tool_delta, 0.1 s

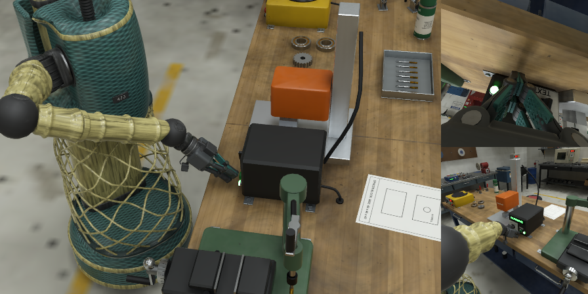R -45 1437 1425, 73 67 -16, 21 1 98, 0. Camera 1476, -4 68 73, 100 5 0

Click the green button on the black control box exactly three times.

R495500506500500500501
